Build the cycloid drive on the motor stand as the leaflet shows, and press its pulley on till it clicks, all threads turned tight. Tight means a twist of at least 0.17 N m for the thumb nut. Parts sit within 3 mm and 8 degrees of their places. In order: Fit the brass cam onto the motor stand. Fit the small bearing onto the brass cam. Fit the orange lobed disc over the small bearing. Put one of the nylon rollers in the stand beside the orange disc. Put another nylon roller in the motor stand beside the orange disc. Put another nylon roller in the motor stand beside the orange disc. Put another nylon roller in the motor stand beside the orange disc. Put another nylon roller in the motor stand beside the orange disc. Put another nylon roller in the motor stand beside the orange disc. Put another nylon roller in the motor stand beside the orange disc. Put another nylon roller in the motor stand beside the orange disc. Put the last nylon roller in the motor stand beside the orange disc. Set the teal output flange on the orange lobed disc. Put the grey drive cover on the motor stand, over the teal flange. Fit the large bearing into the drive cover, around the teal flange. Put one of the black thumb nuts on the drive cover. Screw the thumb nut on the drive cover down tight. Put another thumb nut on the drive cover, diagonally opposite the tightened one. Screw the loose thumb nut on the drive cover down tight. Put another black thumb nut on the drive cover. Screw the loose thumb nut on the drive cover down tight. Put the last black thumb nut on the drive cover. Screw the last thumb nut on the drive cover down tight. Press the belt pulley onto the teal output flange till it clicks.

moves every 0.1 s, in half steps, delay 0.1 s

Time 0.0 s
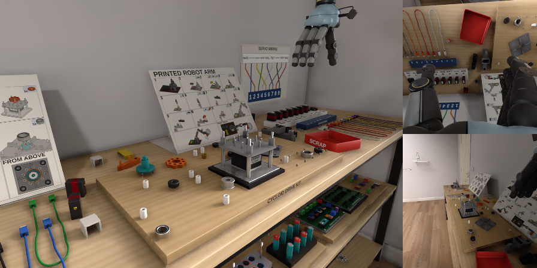C516 R602499480500600500418500443153t500408676i530590678m500590678r470590678e622324437

hold
Ri500503499r500503499
Ri500513494r500513494
Ri500520490r500520490
Ri500528483r500528483
Ri500521485r500521485
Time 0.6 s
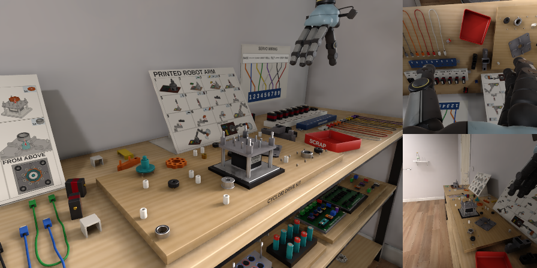C516 R602499480500600500418500443153t500408676i530606671m500590678r470606671e622324437

Ri500511491r500511491
Ri500505496r500505496
Ri500509492r500509492
Ri500507494r500507494
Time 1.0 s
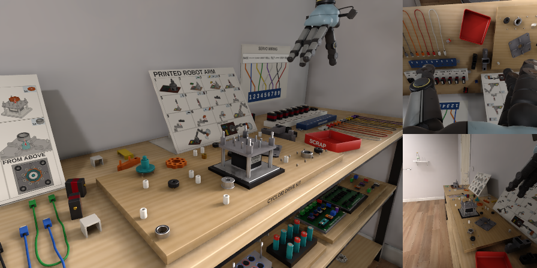C516 R602499480500600500418500443153t500407676i530619662m500590678r470619662e622324437

R497500495t500504500m500497500
R492502489t500507500m500493500
R478502475t500510500m500490500
R465504459500498500500t500510499m500490499
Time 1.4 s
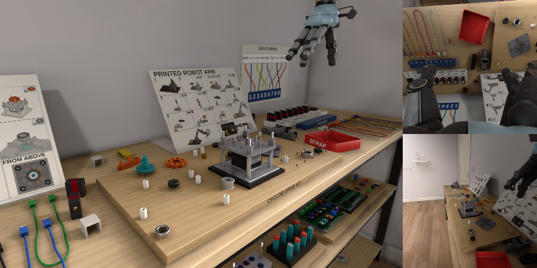C516 R601499479500600500418500443149t500413676i530625657m500585679r470625657e621324436

R450506438t500510499m500490499
R439508421500498500500t500508500m500490500
R429510415500498500500t500507500m500490500
R426510410500496500500t500506500m500489500
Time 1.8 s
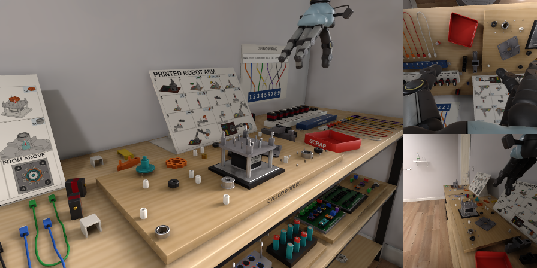C516 R590500466500600500418500442124t500424676i530625657m500571678r470625657e613323432

R425512408t500507500m500489500
R425510408500496500500t500507500m500489500
R427512407t500508500m500489500
R425512408498496501500t500508500m500488500
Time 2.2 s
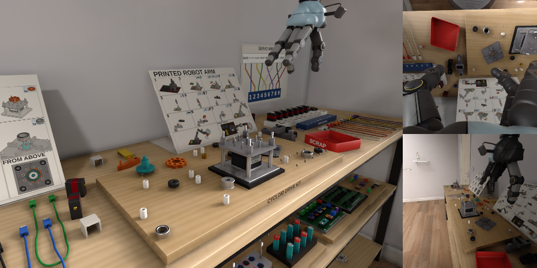C516 R574503448500600501420501441104t500431676i530625657m500558678r470625657e598323423

R425514408t500509499m500488497
R426514410t500509500m500488492
R426516410500498500500t500509500m500489488
R425518408500496500500t500509500m500490485
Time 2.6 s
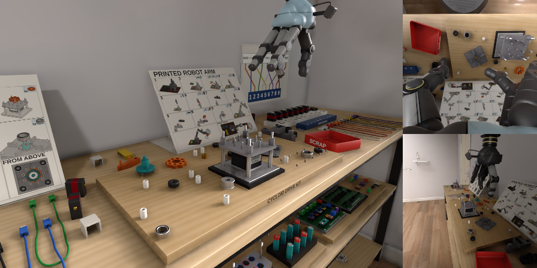C516 R559506429500600500420500440078t500441676i530625657m500542673r470625657e584325412

R425520408500496500500t500509500m500491490
R426522410500496500500t500510496m500490495e433522427
R428524414t500511491m500490499e437524427
R429524415t500511486m500493499e443526430
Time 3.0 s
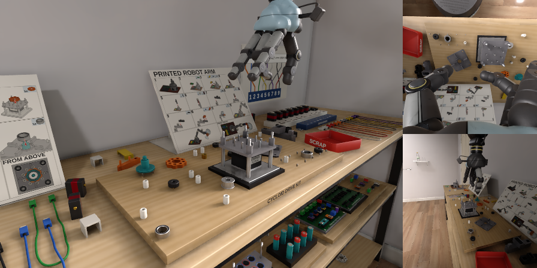C516 R543510411501600500422501438055t500452674i530625657m500530661r470625657e570328397

R437522422498498501500t500510485m500494499e452524439
R446518436t500510490m500495500e462520448
R463516454501496502500t500508495e473516465
R476510472501498502500t500507499m500498500e484510479
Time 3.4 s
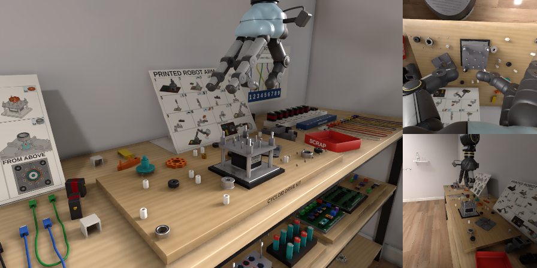C516 R531514396501600500422500437033t500466658i530625657m500522660r470625657e559333384

R490506485t500506500
Rt500505501
R500500500t500506500
Rt500501500
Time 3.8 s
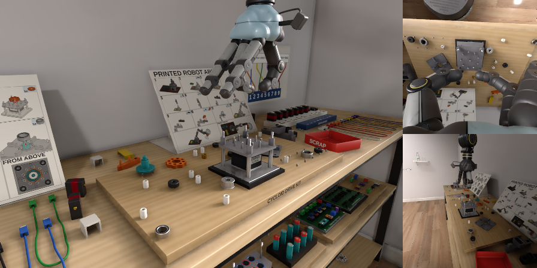C516 R529516393500600500423500436025t500473658i530625657m500521660r470625657e556335380

Rt500502499i500499501m500495498r500499501
Rt500501500i500500499m500500501r500500499
Rt500501500i500500499m500499500r500500499
Rt500502500m500502501
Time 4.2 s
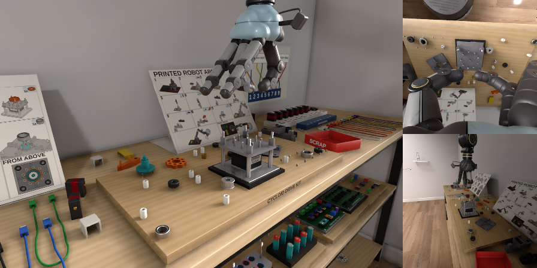C516 R529516393500600500423500436021t500475658i530623659m500519660r470623659e557335381

Rt500502500i500503497r500503497
R500496500i500503497r500503497
R500490500i500503497m500501500r500503497
R500482500
R497482504500498500500i500503497r500503497
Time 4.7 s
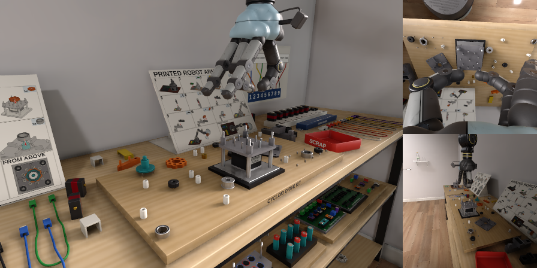C516 R529515393500600500423500436021t500477658i530619662m500520660r470619662e557334381

R491488509500494500500i500503497r500503497
R482508516500490500500i500503497r500503497
R471530522500484500500i500504497r500504497
R460550532500478500500
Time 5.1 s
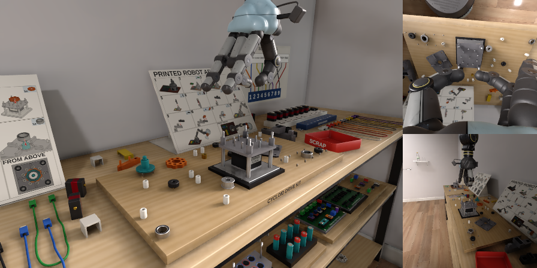C516 R527513394500600500426500433021t500477658i530616664m500521660r470616664e558333381

R451564539500472500500
R444574548500468500500i500505496r500505496
R438580550498466501500i500505496r500505496
R435582552499466503500
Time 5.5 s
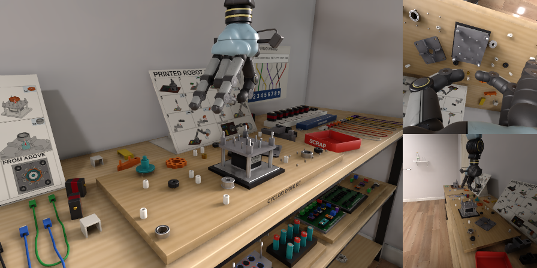C516 R517525402501600500439500421021t500477658i530621661m500521660r470621661e551346389

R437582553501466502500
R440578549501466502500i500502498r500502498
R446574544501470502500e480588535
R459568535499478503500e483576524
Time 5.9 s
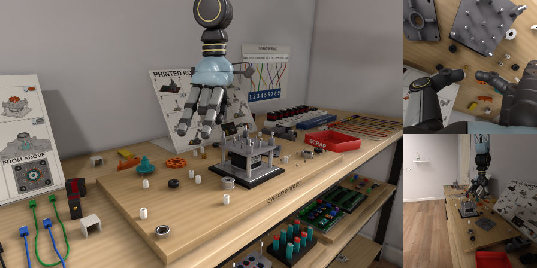C516 R505542413501600500460500408021t500477658i530623659m500521660r470623659e545365399

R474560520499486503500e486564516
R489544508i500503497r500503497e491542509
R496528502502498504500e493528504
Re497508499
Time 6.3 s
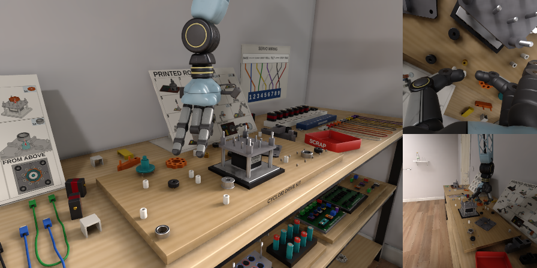C516 R498554418501600499471499404021t500477658i530623659m500521660r470623659e543379403

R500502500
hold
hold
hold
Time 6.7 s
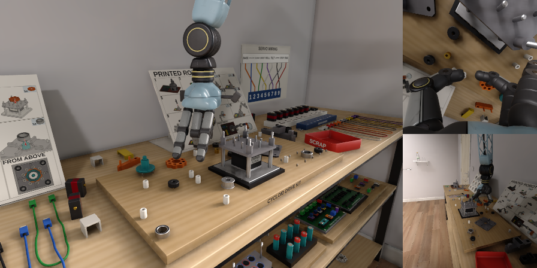C516 R498555418500600500471500404021t500477658i530622659m500521660r470622659e542380403

R502490499
R502478499500502500500
R501464502500508500500
R501460502499518498500
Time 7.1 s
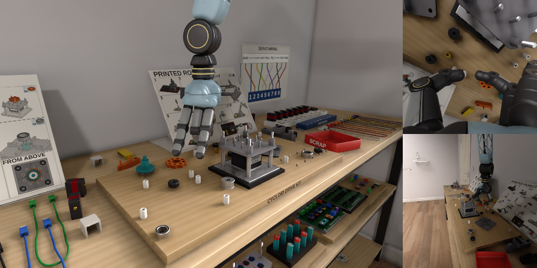C516 R498553418500600500470500405021t500477658i530622659m500521660r470622659e543379403

R502470504499536498500
R505486504500554500500
R506498508500572500500
R507500510502582499500
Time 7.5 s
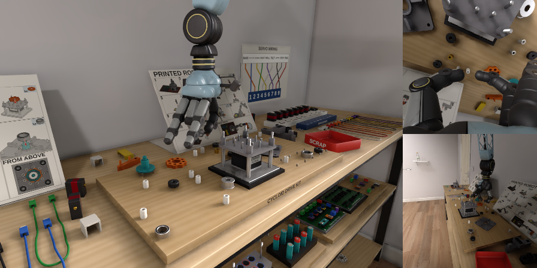C516 R499548419500600500444500417021t500477658i530622659m500521660r470622659e543373401

R509500509501588497500
R508500507500588500500
R508500511500588500500
R508500511500588500500
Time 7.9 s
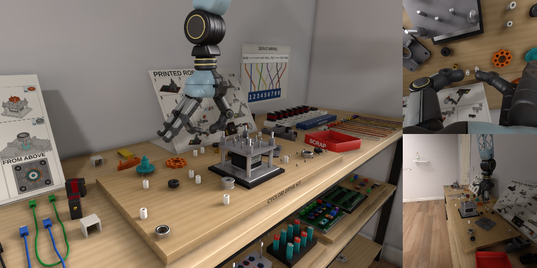C516 R500548420500600500406500466021t500477658i530622659m500521660r470622659e541373396

R507500510500588500500
R509500509502586499500e485506463
R509500509502586499500e483508459
R508498507500588500500e485508463
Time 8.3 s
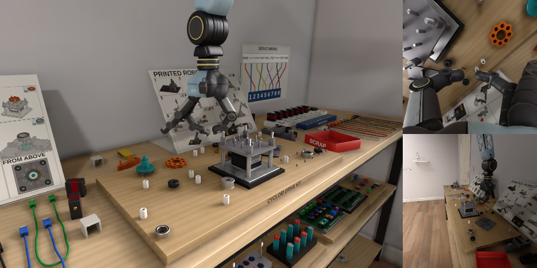C516 R502548422500600500404500527021t500477658i530622659m500521660r470622659e539374390

R507498510500588500500e487508466
R507500510500586500500
R507500510502586499500
R508500507502588499500
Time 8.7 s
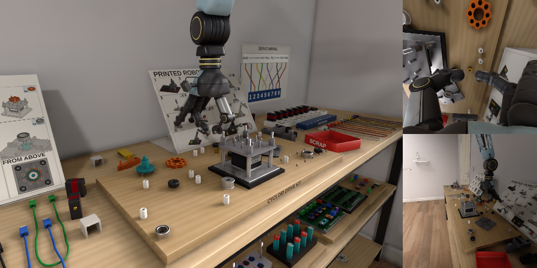C516 R503548424500600500438500579021t500477658i530622659m500521660r470622659e536376383

R508500507500588500500
R507500510500588500500
R508500511502588499500
R507500510502586499500e488518459
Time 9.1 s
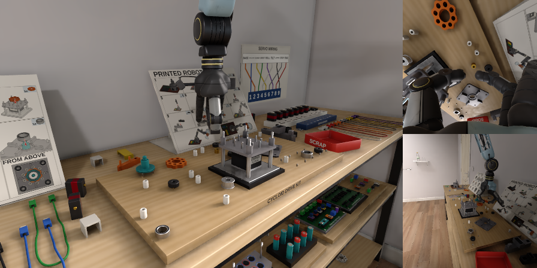C516 R505548426500600499496501600021t500477658i530622659m500521660r470622659e534378377

R508502507503582501500e489520465
R506504508501574502500e491520473
R505518506500556500500e492528484
R505534504500538500500
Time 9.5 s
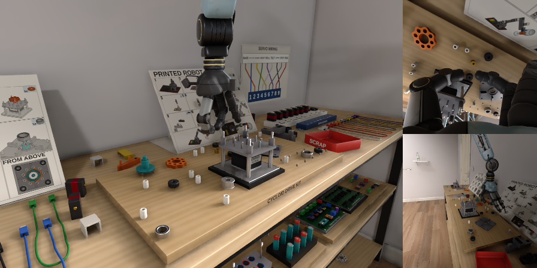C516 R506548427500600500550500586021t500477658i530622659m500521660r470622659e531382370

R503538501500520500500
R499528503
R503516501500502500500
hold
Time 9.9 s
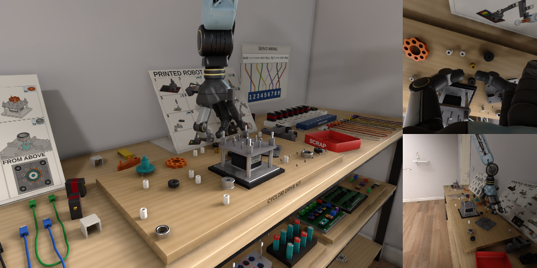C516 R506555428500600499561500579021t500477658i530622659m500521660r470622659e530389370

hold
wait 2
R501506502
R505516504
R505530506
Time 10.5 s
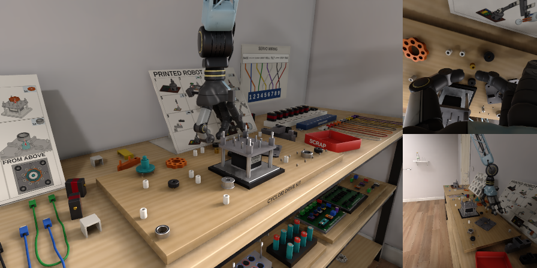C516 R506556428500600500561500579021t500477658i530622659m500521660r470622659e530389370

R505538504
R504536503
R501524502503500501500
R501512502
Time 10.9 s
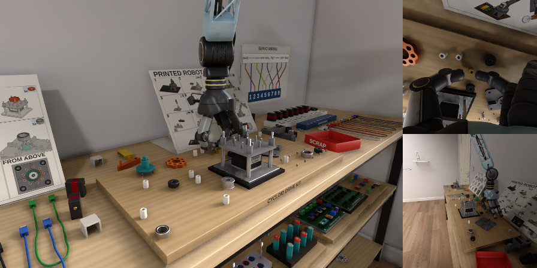C516 R507562428500600499561500579021t500477658i530622659m500521660r470622659e530395373

hold
hold
Rt500502500i500502498m500498500r500502498
R502500499t500505500m500495500
Rm500495500
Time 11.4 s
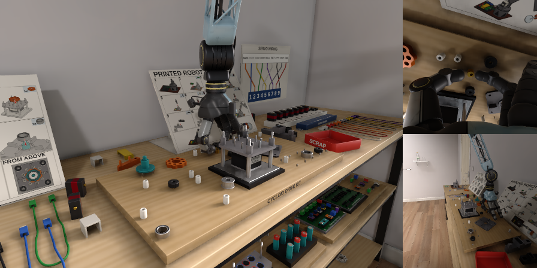C516 R507564429500600500561500579021t500477658i530622659m500521660r470622659e530396373

Rt500504500i500503497m500495500r500503497
Rt500503500m500495500
Rt500503500m500495500
Rt500501500m500499500
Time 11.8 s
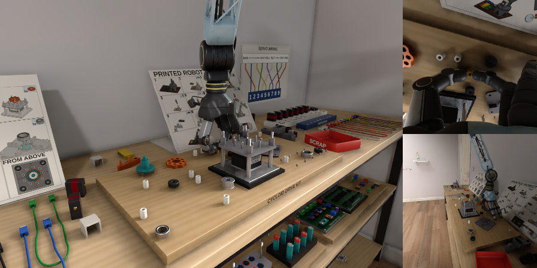C516 R507564429500600500561500579010t500482658i530621660m500515660r470621660e530396373

Rt500502498i500503498m500495497r500503498
Ri500501499r500501499
Rt500503498i500499501m500494497r500499501
Ri500496503r500496503
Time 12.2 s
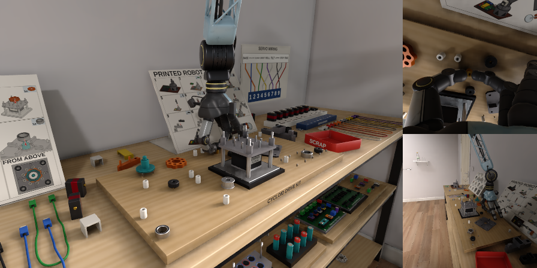C516 R507564429500600500561500579008t500482657i530622659m500513660r470622659e530396373

Ri500495504m500494498r500495504
Rt500504498
Ri500494504m500493497r500494504
R500494500i500494505m500492496r500494505
R500484500t500506497i500493505m500491496r500493505
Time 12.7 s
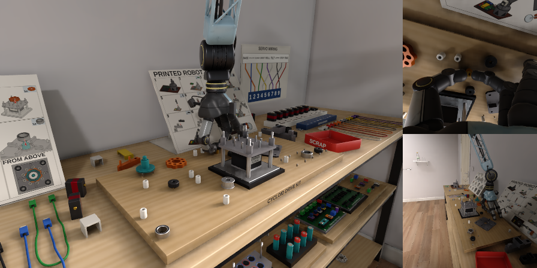C516 R507564429500600500561500579008t500482658i530616664m500513660r470616664e530396373

R502472499500494500500e501478488
R504460495500486500500t500507497i500498501m500490495r500498501
R506456490499470498500t500508496i500497502m500489494r500497502
R508456485499452498500i500495503m500488494r500495503
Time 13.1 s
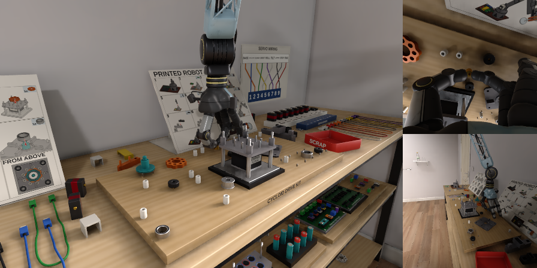C516 R508559428500600501558500582007t500482658i530609669m500513660r470609669e530391372

R512458480499434498500t500509495i500494503m500487493r500494503
R514452475498420501500
R516448474497412499500i500495503m500486492r500495503e522432520
R517450473499410498500i500493504r500493504e524434515
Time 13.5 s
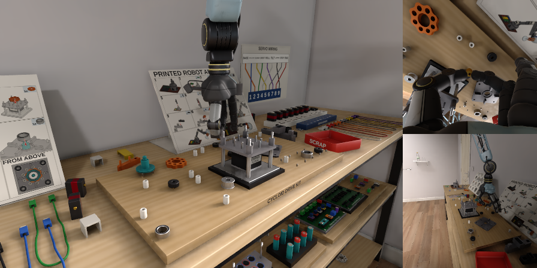C516 R510550424500600501518499598007t500483658i530603672m500513660r470603672e533379375

R516456471499410498500e524440515
R514462470499410498500
R515468472497410499500
R516476471497412499500
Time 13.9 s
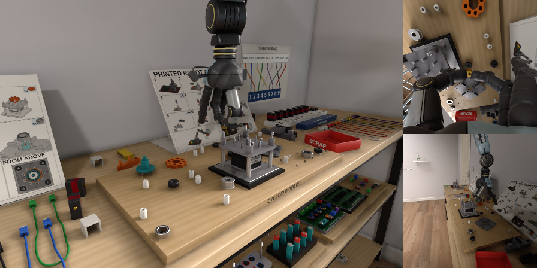C516 R513541419500600501456499590007t500483658i530597676m500513660r470597676e538366379

R517480473499412498500
R515486472499410498500
R516492471499410498500
R515496472497412499500
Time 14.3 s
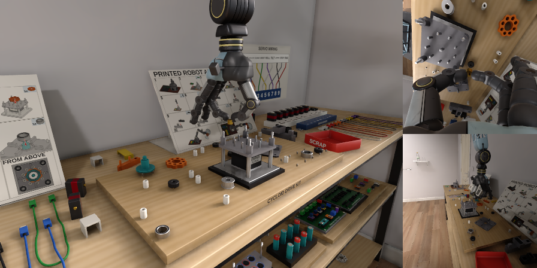C516 R516537413500600501411500546007t500483658i530597676m500513660r470597676e543359385

R517498473497412499500
R515500472498412501500
R515500472500412500500
R515500472500412500500
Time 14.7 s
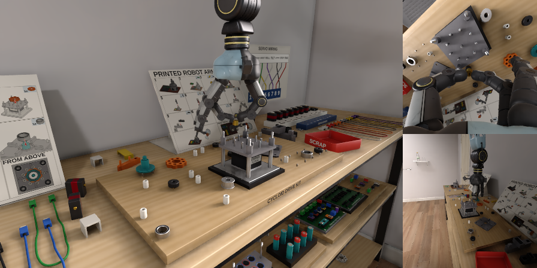C516 R519536407500600500401500484007t500483658i530597676m500513660r470597676e546356390

R515498472500410500500
R517500473498410501500
R516500471498414501500
R516500474500418500500
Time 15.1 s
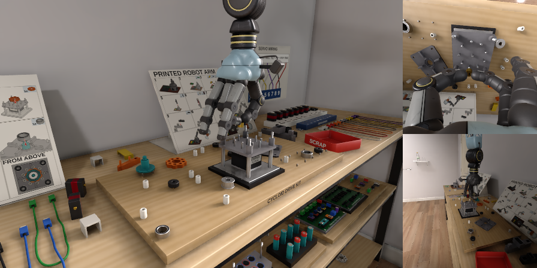C516 R522536402500600500431500428007t500483658i530597676m500513660r470597676e548355392

R512500476500428500500
R510502481500442500500
R510508488500460500500
R505516493500478500500
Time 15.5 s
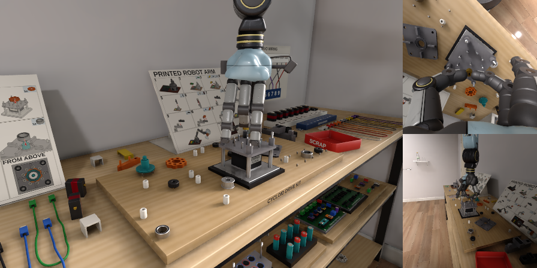C516 R525536397500600500476500403007t500483658i530597676m500513660r470597676e548354392

R503518496500492500500
hold
R501502502500500500500
R500498500
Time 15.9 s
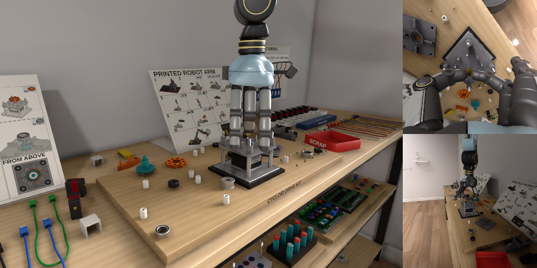C516 R526539396500600500486500401007t500483658i530597676m500513660r470597676e547356392

hold
hold
hold
hold
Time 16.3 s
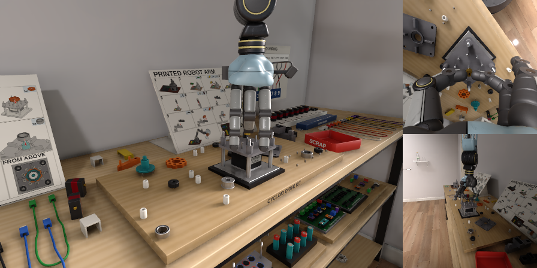C516 R526539396500600500486500401007t500483658i530597676m500513660r470597676e547356392

R502502504
R502504504
R504508503
R503510501
R502514499
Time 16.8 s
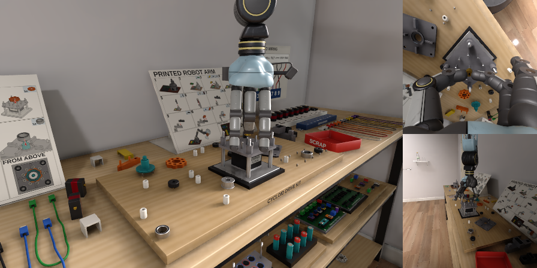C516 R526540396500600500486500401007t500483658i530597676m500513660r470597676e546357392

R500514500
R500510500
hold
hold
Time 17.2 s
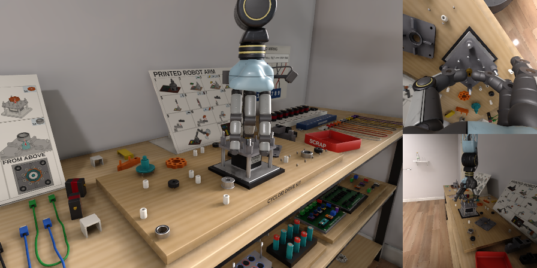C516 R526542396500600500486500401007t500483658i530597676m500513660r470597676e545359392

R500506500
R501506497
hold
hold
R501504502
